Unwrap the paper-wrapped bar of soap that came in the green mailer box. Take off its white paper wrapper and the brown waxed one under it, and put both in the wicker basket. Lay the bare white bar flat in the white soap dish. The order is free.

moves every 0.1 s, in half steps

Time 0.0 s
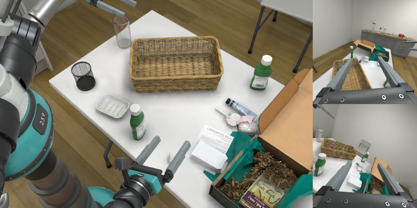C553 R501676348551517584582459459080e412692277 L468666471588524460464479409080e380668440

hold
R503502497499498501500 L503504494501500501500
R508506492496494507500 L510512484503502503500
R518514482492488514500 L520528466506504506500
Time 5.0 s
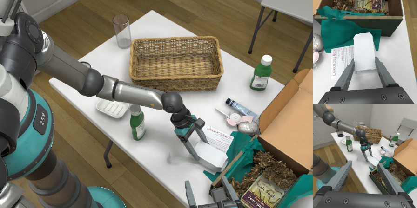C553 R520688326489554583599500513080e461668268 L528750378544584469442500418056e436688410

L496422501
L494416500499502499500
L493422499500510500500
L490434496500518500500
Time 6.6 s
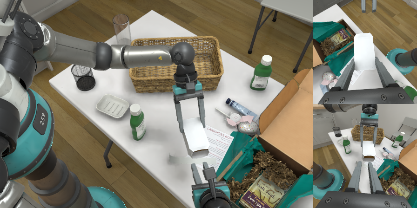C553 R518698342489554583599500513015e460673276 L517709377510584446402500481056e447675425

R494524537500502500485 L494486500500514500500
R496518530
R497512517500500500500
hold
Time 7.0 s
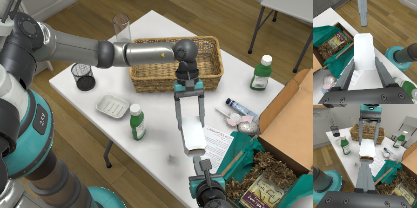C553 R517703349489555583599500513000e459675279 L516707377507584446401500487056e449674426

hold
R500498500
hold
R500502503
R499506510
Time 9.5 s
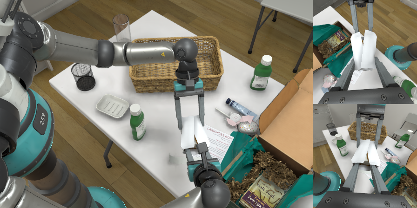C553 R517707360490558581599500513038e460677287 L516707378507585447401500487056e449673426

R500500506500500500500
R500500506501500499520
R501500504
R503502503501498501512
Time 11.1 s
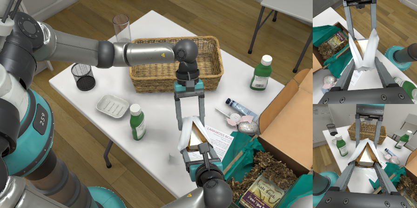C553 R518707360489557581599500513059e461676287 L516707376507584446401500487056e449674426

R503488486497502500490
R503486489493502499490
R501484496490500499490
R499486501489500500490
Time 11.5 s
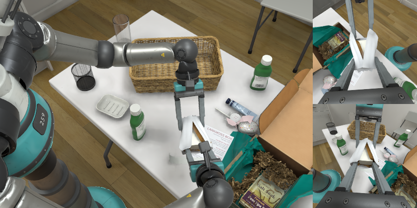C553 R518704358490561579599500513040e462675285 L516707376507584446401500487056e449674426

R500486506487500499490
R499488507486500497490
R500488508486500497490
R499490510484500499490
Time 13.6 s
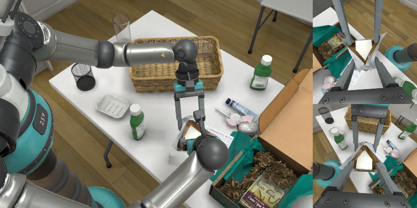C553 R518702364492579561599500512068e468670290 L516707376507584446401500487056e449674426

R499510510
R497514514
R497514511
R497510508
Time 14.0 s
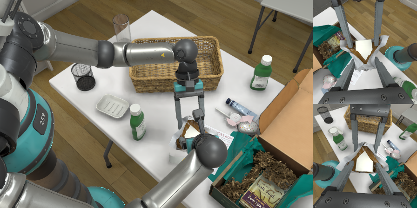C553 R517705366492579561599500512068e468670291 L516707377507584446401500487056e449674426

R499506504
hold
hold
R500502503500500500490
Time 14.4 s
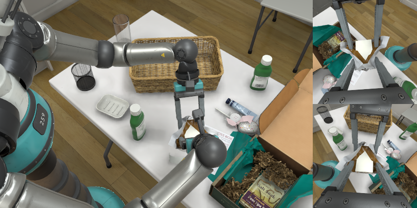C553 R517705367492579561599500512068e468671292 L516707377507584446401500487056e449674426

R500500503500500500490
R499500501500500500490
R499500501500498500490
R499502501500498500490
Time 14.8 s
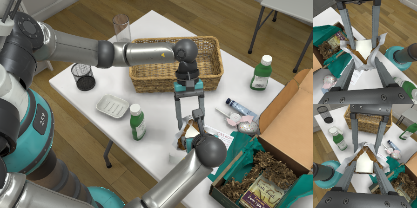C553 R517705367492579561599500513053e468671292 L516707377507584446401500487056e449674426

R500500500500500500490
R499500501500500500490
R499500501500500500490
hold
hold
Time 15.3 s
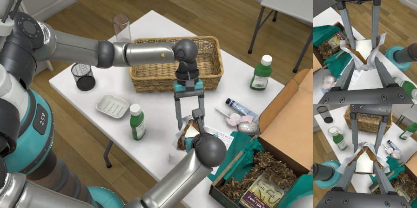C553 R517705367492579561599500513053e468671292 L516707377507584446401500487056e449674426

L500498500500500500509
hold
L501502496494500500500
L501504490490500499500
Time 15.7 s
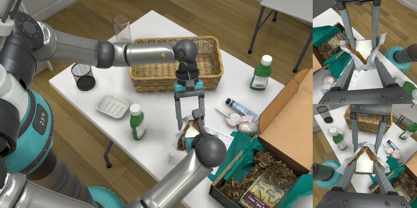C553 R517705367492579561599500513053e468671292 L516707376507583445401500487056e449674426

L501506484487500499500
R500498503 L503506480483500497500
L504508479482500499500
L503510477484500499500
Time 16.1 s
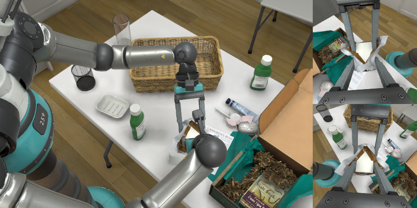C553 R517706366492580560599500512053e468670292 L517709373508577436401500487056e447675425

L500510483496500499500
L500510489508500500500
L500512494520500503500
L501512499523500503500
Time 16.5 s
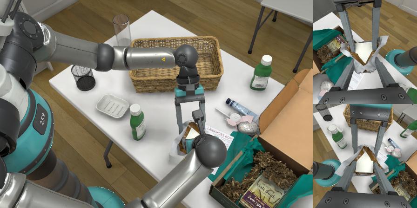C553 R517706366492580559599500512053e468670292 L517710373507582443401500488057e448675424

L499512501523500503500
L499512507520498503500
L499512513517498503500e506498494
L497510520516498501500e503500497
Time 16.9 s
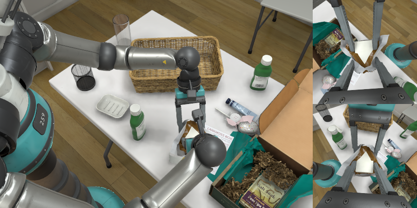C553 R517706367492580560599500512053e468671292 L516711375506588453401500488057e450674423

L496508524513498501509
L496508527513500501500
L497508531513500501500
L497506528513500501500
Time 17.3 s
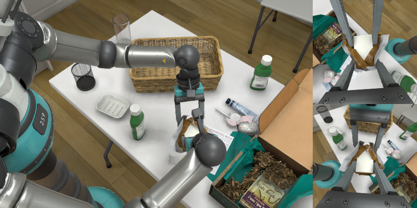C553 R517706367492579561599500513053e468671292 L516712379505592460401500488057e451673425

L497504528511498503500
L497502528511498503500
L499502524510500501500
L499502516507500501500
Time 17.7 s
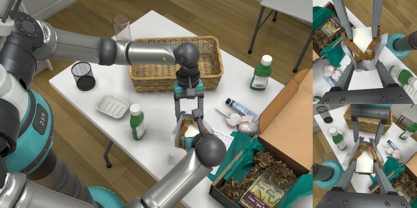C553 R517705367492579561599500512053e468671292 L515712384504594467401500488056e451671426

L499502507
hold
L500500500500500500497
L500500500500500500496
L500500500500500500509
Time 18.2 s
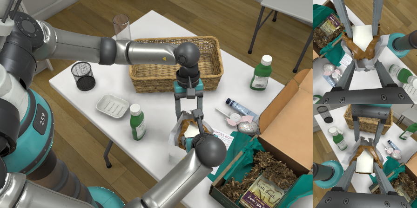C553 R517705367492579561599500513053e468671292 L515712385504595468401500487053e451671427

L500500500500500500497
hold
hold
hold
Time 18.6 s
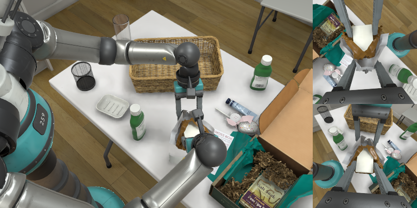C553 R517705367492579561599500513053e468671292 L515712385504595468401500487050e451671427

L500500500500500500497
L499500501
L497500508500500500497
L497500517
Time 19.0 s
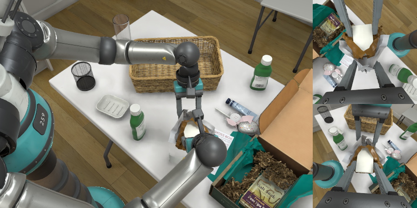C553 R517705367492579561599500513053e468671292 L515712385504595468401500487045e451671427

L496500530500500500497
L494498542
L493494555500500500497
L492490565500498500500
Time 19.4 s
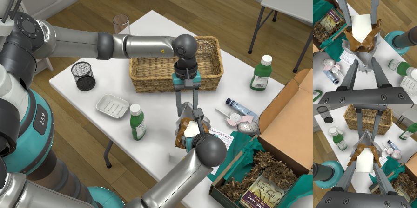C553 R517705367492579561599500513053e468671292 L514711394504595468401500487039e448669432

L490490569499492499497e475492531
L493492566497484497500
L494494562496476496497
L496494558496468496500
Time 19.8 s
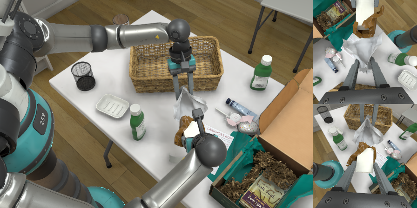C553 R517705367492579561599500513053e468671292 L512710408510594467403502476033e441668439

R500500500 L497494557496464496497
L497494557496464496500
L497494557494464494497
L496494558494464494500e462500516
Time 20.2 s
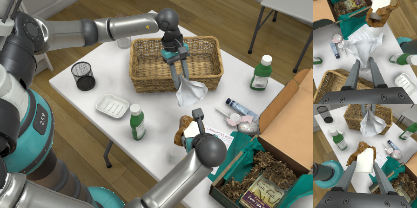C553 R517705367492579561599500513053e468671292 L512708421522592467413503451027e433667444

L496494558496464496497
L497496557496466496500
L497496557494466494497
L496494558494464494500
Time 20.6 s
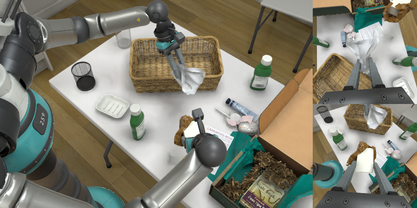C553 R517705367492579561599500513053e468671292 L511707433533590471429504430022e425666447

L497494559496464496497
L497494559496464496500
L496494561497464494497e473506501
L494494559496464493500
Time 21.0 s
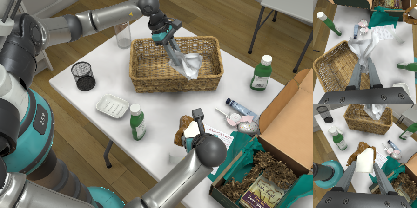C553 R517705367492579561599500513053e468671292 L510706446544587478450503413016e419666449

L496496558494464494497
L496498558496466496500
L496504555496468496497
L494518551496472496500
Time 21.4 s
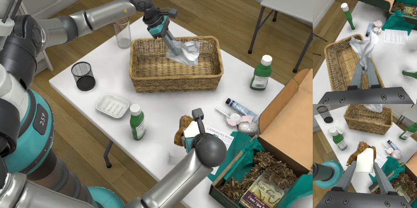C553 R517705367492579561599500513053e468671292 L509705459551585487474501403011e414667449

L496534544497478497497
L497552537499484499500
L499572530
L499584524500496500500e510524476
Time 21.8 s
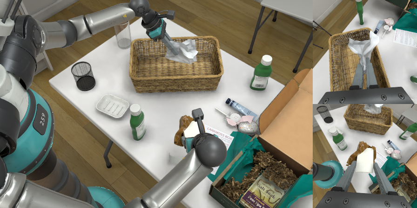C553 R517705367492579561599500513053e468671292 L508716467554584492486500401006e414670446

L499590521e516526473
L497592517
L497588517
L499574516
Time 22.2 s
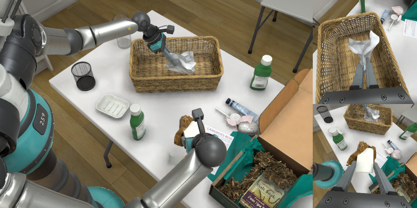C553 R517705367492579561599500513053e468671292 L508736471554584492487500401006e418674441

L500552511
L499530507501500499540
L499512504501500499540
L500504500500500500540
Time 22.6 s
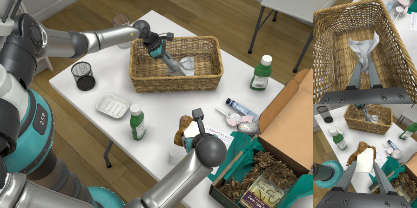C553 R517705367492579561599500513053e468671292 L507744473554584493486500401020e422675440

L501498501500500500540
L500500500500500500540
L500500500500500500540
L500500500500500500533
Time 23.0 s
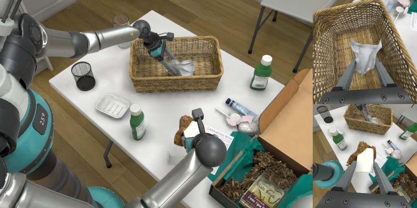C553 R517705367492579561599500513053e468671292 L508744473554584493486500401056e422675440

hold
hold
hold
hold
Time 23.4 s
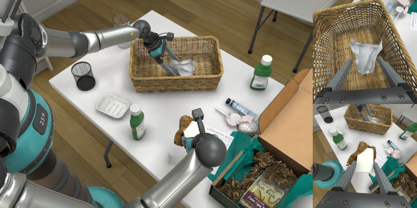C553 R517705367492579561599500513053e468671292 L508744473554584493486500401080e422675440

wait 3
L499498499
L497488500
L496472501
L493444501
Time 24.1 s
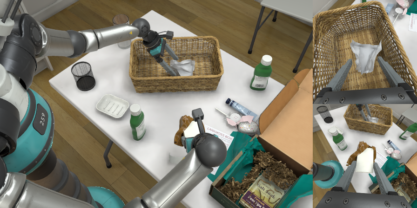C553 R517705367492579561599500513053e468671292 L507741473554584493486500401080e420675441

L490420501e466486520
L487402501e465480524
L486396500e468472527
Re496504504 L486392500e473466530
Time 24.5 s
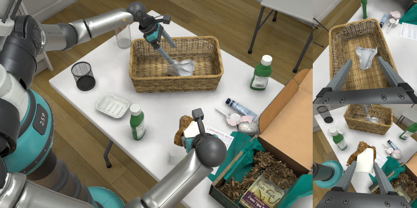C553 R517705367492579561599500513053e468671292 L505721473554584493487500401080e412670446

L486394497e480466528
L489408489499506501500e487472521
L494426477499512499500
L501452459499520499500
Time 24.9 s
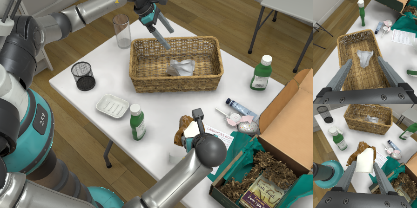C553 R517705367492579561599500513053e467671293 L502701471554583490483500402080e409664451

L508476441497526497500
L513494428494532497500
L514504421494536497500
L514508418496538496500
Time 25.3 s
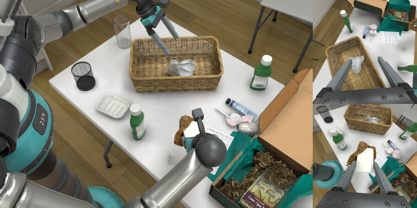C553 R517705367492579561599500513053e467671293 L505698456552582476461498408080e411664451

L514508415496538496500
L513508417496536496500e525514489
L513506419496536496500e528516486
L513506419496536496500
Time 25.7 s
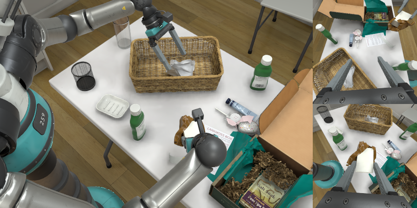C553 R517705367492579561599500513053e467671293 L508700438546580460437497422080e416666449

L513508419497536497500
L511508418497538497500
L513506419496538496500
L511508421494536497500
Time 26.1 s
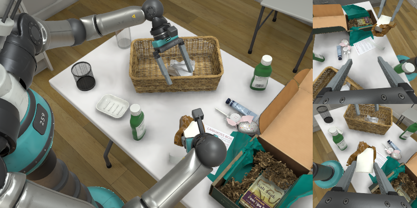C553 R517705367492579561599500513053e467671293 L510701421535578447418498442080e424668446

L510508419494536497500e545516472
L510506422496536496500e547516470
L510506422496536496500e548510469
L511508424497536497500e549508467
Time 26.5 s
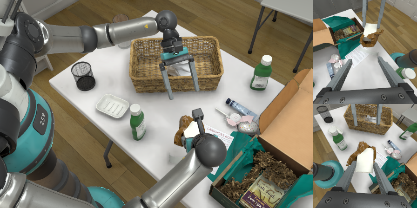C553 R517705367492579561599500513053e467671293 L513703404521575437406498467080e434671440

L510506428497534497500e548506466
L507504445497526497500
L506502463497518497500
L501502482
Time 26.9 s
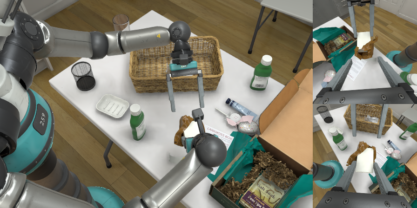C553 R517705367492579561599500513053e467671293 L514704391509573432401500487080e442672434

hold
hold
hold
L501504499503500500500
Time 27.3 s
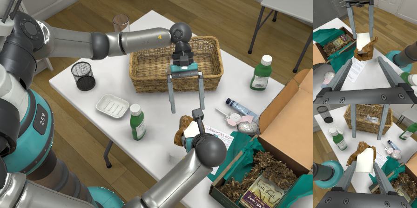C553 R517705367492579561599500513053e467671293 L514704391509573432401500487080e443672434

L501508496507500501500
L503514489513500501500
L503520486517500503500
L503522483517500503500
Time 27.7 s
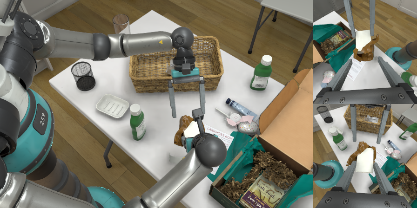C553 R517705367492579561599500513053e467671293 L515708388507580440401500488080e444672432

L501520484518500501500
L501520484518502501500
L503520486517502503500
L503516489513500501500
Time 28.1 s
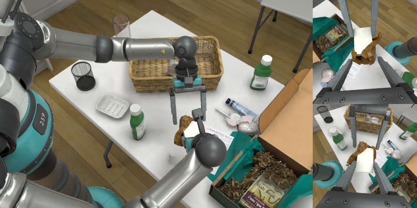C553 R517705367492579561599500513053e468671293 L515712385505587451401500488080e447672430

L501510493508500500500
L500504497506500500500
hold
hold
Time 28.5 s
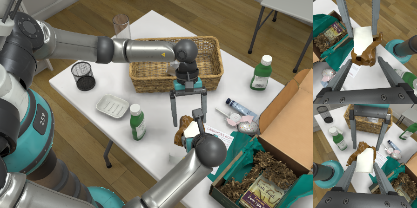C553 R517705367492579561599500513053e467671293 L516713384506588454401500488080e448672429

L500500500500500500460
L500500500500500500460
L500500500500500500460
L500500500500500500460
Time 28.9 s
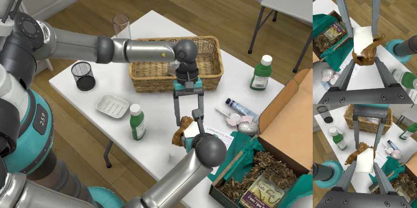C553 R517705367492579561599500513053e467671293 L516713384506589454401500488056e448672429

L500500500500500500490
L499500499500500500490
L499500499500500500490
L500500500500500500490
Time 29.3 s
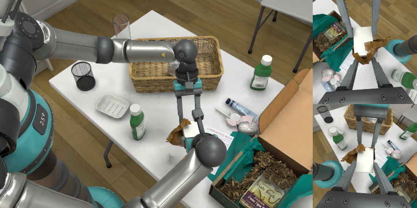C553 R517705367492579561599500513053e467671293 L515713384506589454401500488037e448672429

L500500500500500500490
L500500500500500500490
L500500500500500500490
L500500500499500501490
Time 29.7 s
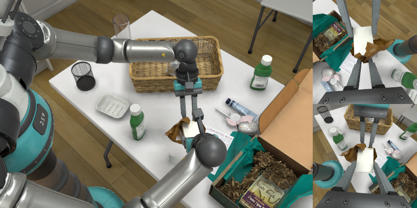C553 R517705367492579561599500513053e468671293 L516713384506589454401500488017e448672429

L500498500500500500490
L500498500499500499492
L499500499499500499494
L499500499
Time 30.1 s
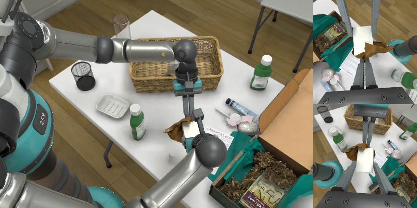C553 R517705367492579561599500513053e468671292 L515713384506588453401500488003e448672429

hold
hold
hold
hold
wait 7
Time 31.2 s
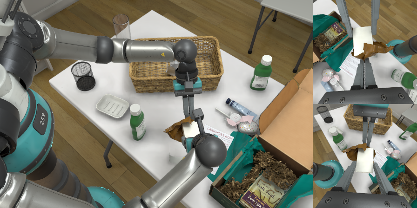C553 R517705367492579561599500513053e467671293 L515713384506588453401500488002e448672429

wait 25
L500498511
L497498525
L496496544
L492492557
